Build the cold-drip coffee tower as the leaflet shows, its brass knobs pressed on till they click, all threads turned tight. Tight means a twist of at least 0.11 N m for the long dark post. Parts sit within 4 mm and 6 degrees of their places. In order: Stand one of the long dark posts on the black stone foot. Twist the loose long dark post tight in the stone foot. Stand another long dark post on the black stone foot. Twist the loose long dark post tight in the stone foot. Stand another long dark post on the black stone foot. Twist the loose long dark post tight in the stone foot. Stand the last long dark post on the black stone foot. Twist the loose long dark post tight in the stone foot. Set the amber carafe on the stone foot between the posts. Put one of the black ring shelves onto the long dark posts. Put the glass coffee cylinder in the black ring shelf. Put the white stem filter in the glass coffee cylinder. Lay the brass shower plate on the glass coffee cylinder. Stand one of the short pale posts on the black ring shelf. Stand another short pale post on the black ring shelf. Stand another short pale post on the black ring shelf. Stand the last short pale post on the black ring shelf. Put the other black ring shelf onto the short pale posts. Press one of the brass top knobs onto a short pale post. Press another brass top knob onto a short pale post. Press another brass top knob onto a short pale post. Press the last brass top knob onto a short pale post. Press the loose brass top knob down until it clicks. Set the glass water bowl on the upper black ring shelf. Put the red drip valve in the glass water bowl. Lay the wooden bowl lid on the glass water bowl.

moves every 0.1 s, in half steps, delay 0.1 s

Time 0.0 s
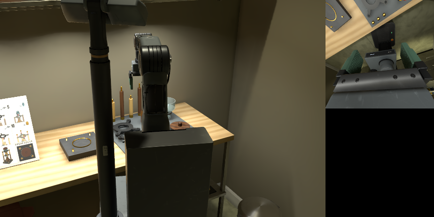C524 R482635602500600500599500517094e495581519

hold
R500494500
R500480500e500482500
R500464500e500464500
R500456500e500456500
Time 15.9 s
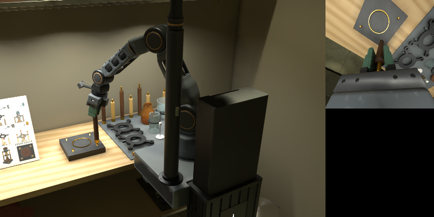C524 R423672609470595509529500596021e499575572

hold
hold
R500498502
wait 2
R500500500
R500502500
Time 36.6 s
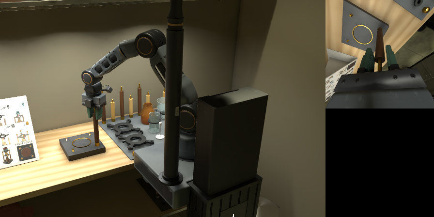C524 R426675608500600501596500471030e491581576

R500500500498384500500
R500500502500384500500
R500500500500384500500
R500500500498386500500
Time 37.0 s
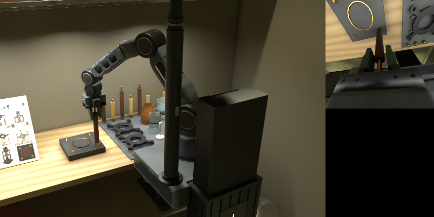C524 R426675608500600501577500564030e491581576

R500500500498386500500
R500500500500384500500
R500500500500384500500
R500500500500384500500
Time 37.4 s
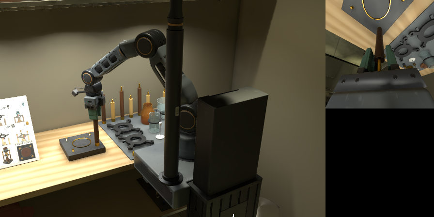C524 R426675608500600500499500600030e490581576

R500500500500386500500
R500500500500386500500
R500500500500384500500
R500500500500384500500
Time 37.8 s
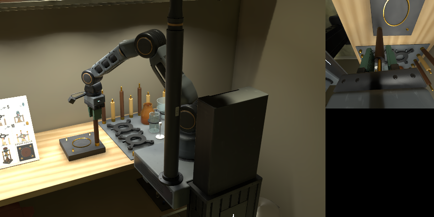C524 R426675608500600500429500571030e490581576

R502500500500384500500
R500500500500386500500
R500500500500386498500
R500500500500384498500
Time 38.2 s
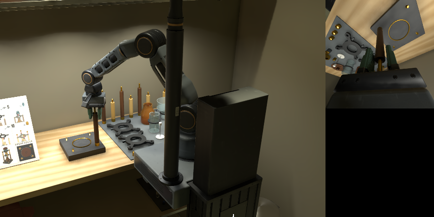C524 R426675608500600500402500479030e490581576

R500498500498392500485
R500498500498434500500
hold
hold
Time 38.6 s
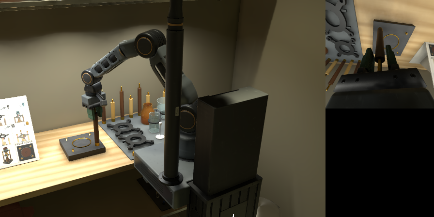C524 R426675608500600500433500426023e490581576

hold
hold
R500500500500500500493
R500500500500500500504
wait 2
R500500500502548500500
R500500500502598500500
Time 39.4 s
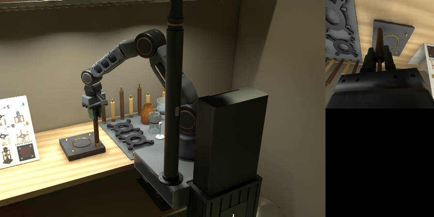C524 R426675608500600500429500429021e490581576

R500500502502614500500
R500500502502614500500
R502500500502616500500
R500500500502616500500
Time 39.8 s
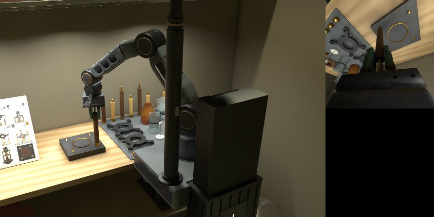C524 R426675608500600500400500508021e491581576

R500500500502614500500
R500500500500614500500
R500500500500616500500
R500500500502616500500
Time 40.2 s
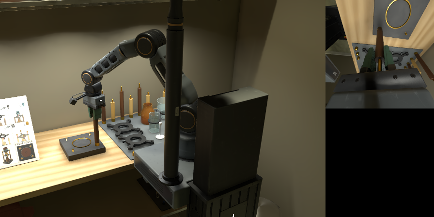C524 R426675608500600500443500582021e490581576

R500500500502616500500
R500500502502616500500
R500500502502614500500
R500500500502614500500
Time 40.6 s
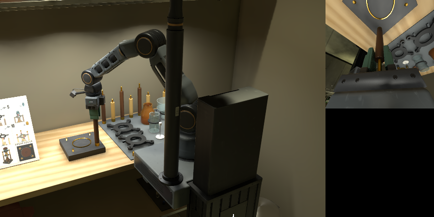C524 R426675608500600500528500596021e490581576

R500500500502616500500
R500500502502616500500
R500500502502614500500
R500500500502614500500
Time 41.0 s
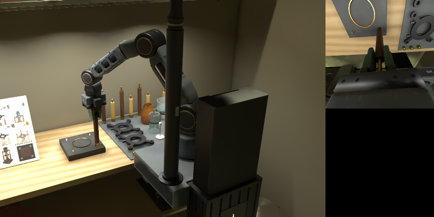C524 R426675608500600500592500539021e490581576

R500500500502616500500
R502500502502616500500
R502500502502616500500
R500500500500616500500
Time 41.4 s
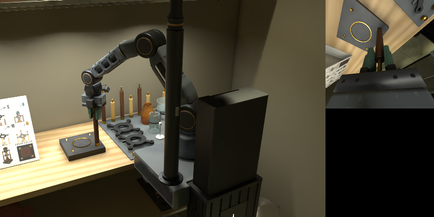C524 R426675608500600500593500464021e490581576

R500500500500614500500
R500500500502614500500
R500500500502616500500
R500500502502608500510
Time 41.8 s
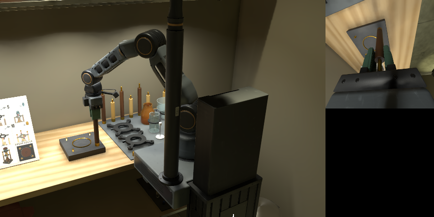C524 R426675608500600500521500402021e490581576

R500500502502566500509
R502500500500522500500
hold
R500500500
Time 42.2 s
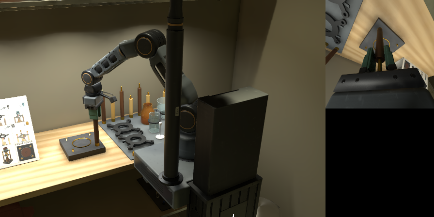C524 R426676608500600500480500402031e490581576

hold
R500500500502492500500
R500500500500450500500
R500500500500406500500
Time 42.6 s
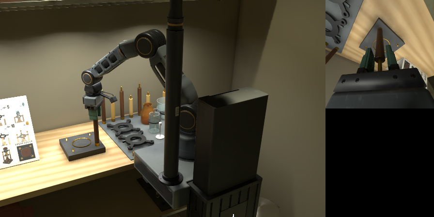C524 R426676608500600500488500401030e490581576

R500500500500390500500
R500500500500386500500
R500500500498384500500
R502500500498384500500
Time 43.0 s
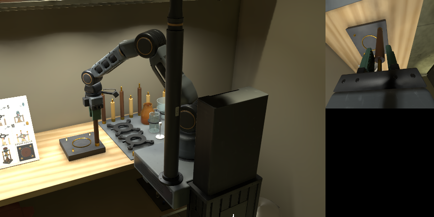C524 R426676608500600501566501425030e490581576

R502500500500384500500
R500500500500386500500
R500500500500386500500
R500500500500384500500
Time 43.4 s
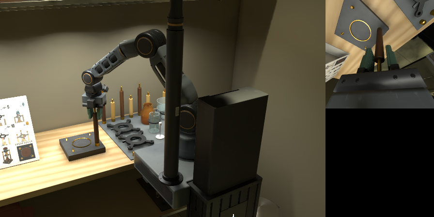C524 R426676608500600500600500503030e491581576

R500500500500384498500
R500500500500384498500
R500500500498384500500
R500500500498386500500
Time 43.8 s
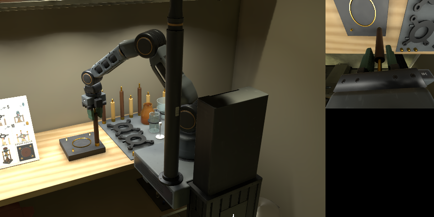C524 R426676608500600501560500580030e490581576

R500500502500386500500
R500500500500384500500
R500500500500384500500
R500500500500386500500
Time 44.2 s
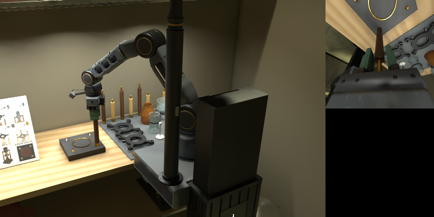C524 R426676608500600500487500599030e490581576

R500500500500386498500
R500500500500384498500
R500500500498384500500
R502500500498384500500
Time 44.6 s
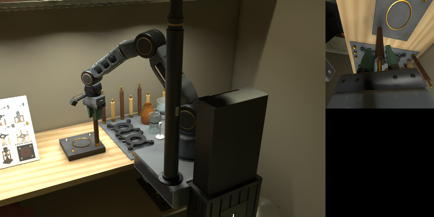C524 R426676608500600501410500543030e490582576

R502498500500386500500
R500498500500386500500
R500500500500384500500
R500500500498392500484
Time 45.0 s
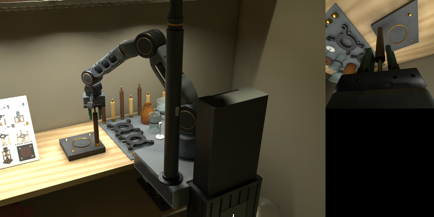C524 R426675608500600500405500468030e490581576

R500500500498434500500
R500500500500478500500
hold
hold
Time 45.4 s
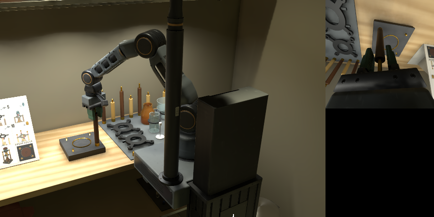C524 R426676608500600500434500425030e490581576

hold
hold
hold
hold
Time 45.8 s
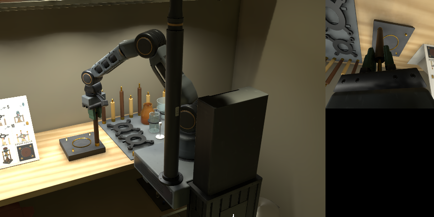C524 R426676608500600500434500425021e490581576

R500500502500548500500
R500500500500594500500
R500500500502608500504
R500500500502608500500
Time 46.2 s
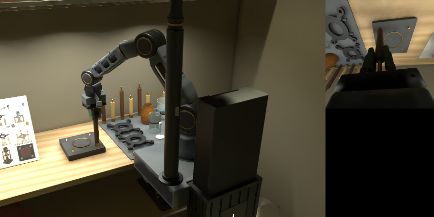C524 R426676608500600500407500462021e490581576

R500500502502610500500
R500500502500610500500
R500500500500610500500
R500500500502610500500
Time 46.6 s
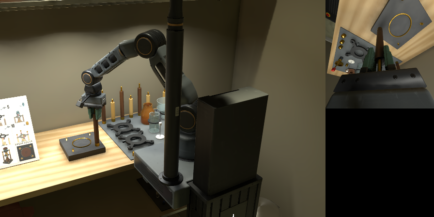C524 R426676608500600500410500544021e490582576

R500500500502610500500
R500500500500610500500
R502500502500610500500
R502500500502610500500
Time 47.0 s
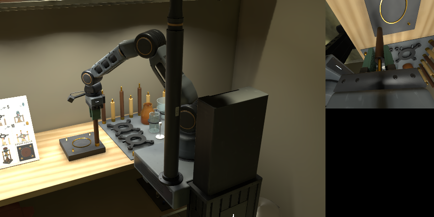C524 R426676608500600500473500596021e490582576

R500500500502608500500
R500500502500608500500
R500500500502610500500
R500500500502610500500
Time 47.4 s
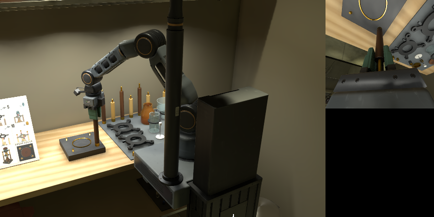C524 R426676608500600500554500584021e490582576

R502500502502610500500
R500500500502610500500
R500500500502610500500
R500500500500610500500
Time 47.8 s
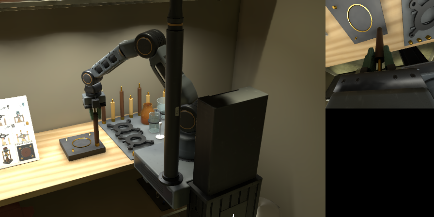C524 R426676608500600500599500516021e490582576

R500500500500610500500
R500500500502604500500
R502500500502580500500
R500500500500552500500
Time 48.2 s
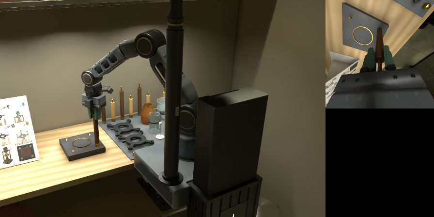C524 R426676608500600500581500441021e490581576

R500500500500542500500
R500500500500538500500
R500500500500522500500
R500500500500508500500
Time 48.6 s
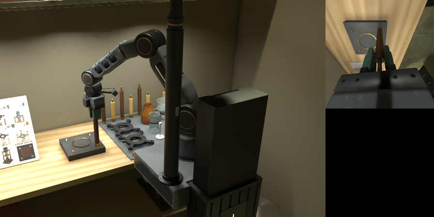C524 R426676608500600500560500420021e490582576

hold
hold
R500500500500500500523
hold
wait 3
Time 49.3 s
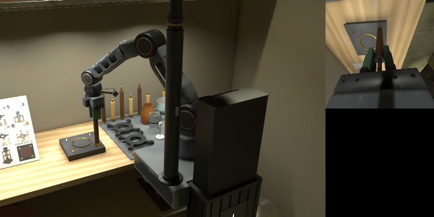C524 R426676608500600500559500419024e490582576

hold
hold
hold
R502486500
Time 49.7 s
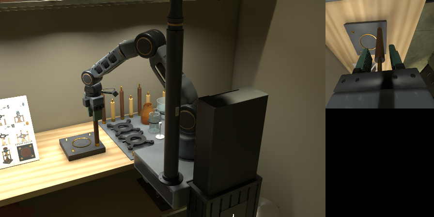C524 R426676608500600500558500419044e490582576

R502460500
R500446500
R500448500
R502456512500492498500
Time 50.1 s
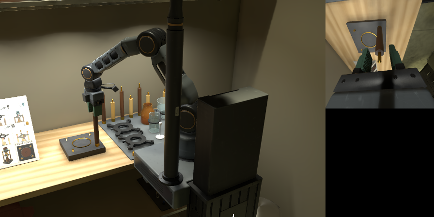C524 R426667608500600500559500419044e494579574

R509460532501476496500
R516460561503462496500
R526462589505452497500
R531466606505448497500
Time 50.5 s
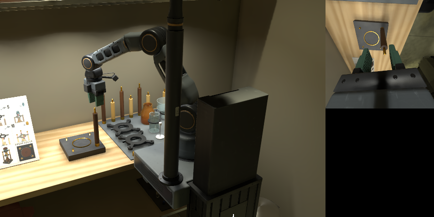C524 R428659615501600502571500430044e496578576

R532470615505446497500
R532476617507446497500
R532484617507446497500
R532496617507444497500
